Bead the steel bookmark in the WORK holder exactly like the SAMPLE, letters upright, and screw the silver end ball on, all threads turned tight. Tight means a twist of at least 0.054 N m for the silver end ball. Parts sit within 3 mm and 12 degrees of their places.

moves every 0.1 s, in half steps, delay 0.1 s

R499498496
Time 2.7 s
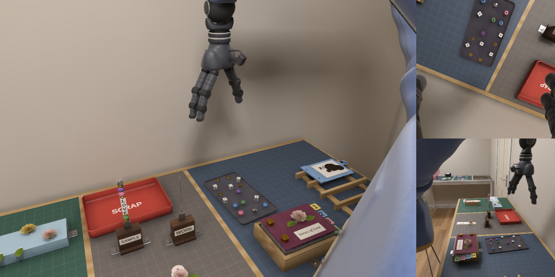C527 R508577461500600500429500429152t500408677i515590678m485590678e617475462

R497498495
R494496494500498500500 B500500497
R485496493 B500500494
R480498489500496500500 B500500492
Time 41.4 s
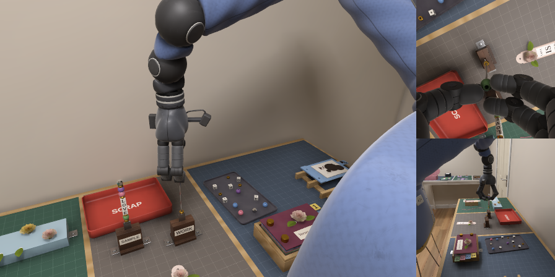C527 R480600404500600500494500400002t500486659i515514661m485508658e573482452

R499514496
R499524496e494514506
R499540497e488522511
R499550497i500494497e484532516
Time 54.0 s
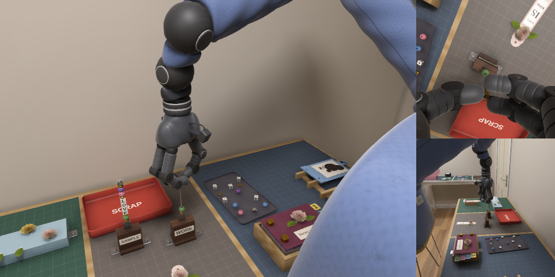C527 R484605402500600500433500426001t500487659i515508659m485513661e574484453

R499554497e482532515
R499554497e483530513
R501554496e482534515
R501552496
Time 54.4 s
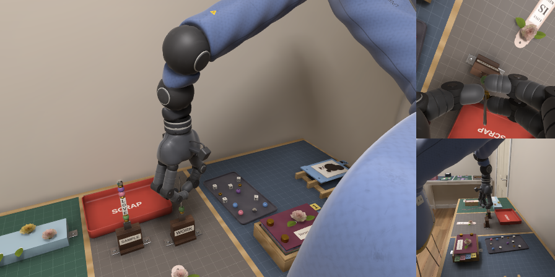C527 R484617402500600500433500426001t500487659i515508659m485513661e569490455

R499534497
R499516497t500502499m500495497
Rt500501500m500498499
Rt500499500i500501500m500501500
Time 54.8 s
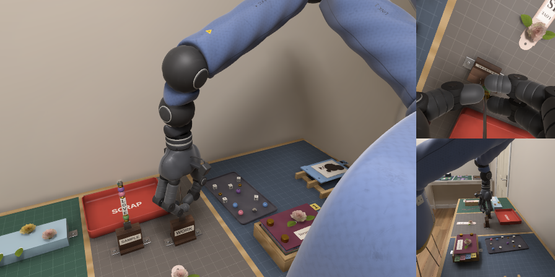C527 R484624402500600500433500426001t500486659i515508659m485512660e567494457

Rt500498500i500503500m500503500
Rt500496500i500504500m500504500
Rt500494500i500509501m500506500
Rt500495499m500504500
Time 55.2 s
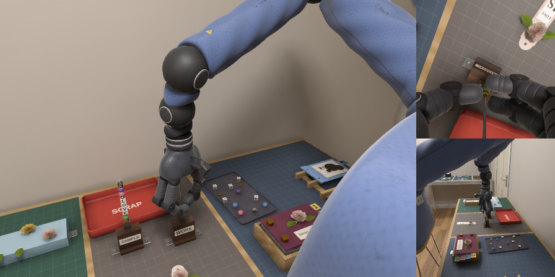C527 R484623402500600500433500426007t500484660i515511659m485515660e567494457

Ri500506501
hold
hold
hold
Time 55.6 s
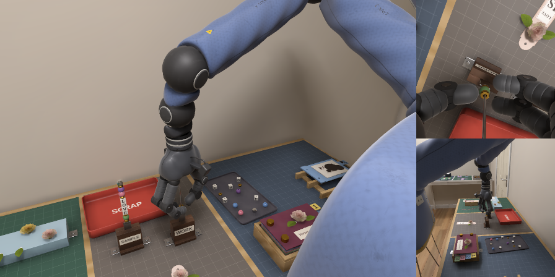C527 R484623402500600500433500426016t500480658i515518660m485519661e567494457

hold
R499484497
R499466497
R499440497
R501420496e531452483
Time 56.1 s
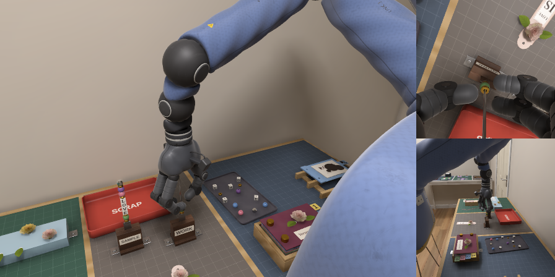C527 R484617402500600500433500426016t500479658i515518660m485519661e570490456

R501408498e535444478
R499406497e535450478
R502418501500500500500e534462482
R509436505e536470487
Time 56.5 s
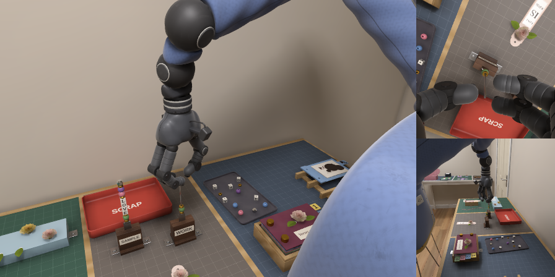C527 R484598402500600500433500426016t500479658i515518660m485519661e578478451

R522458516e543482498
R537478527e552494509
R552504539500498500500e560508522
R561524546500494500500
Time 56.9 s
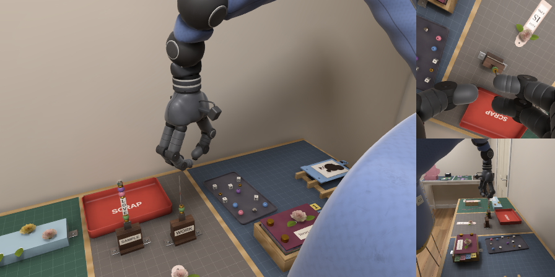C527 R492593408499600500433500425016t500479658i515518660m485519661e589476452

R564542549501494498500
R566554550501494498500
R564558549501494498500e562540534
R564560547501494498500e562540529
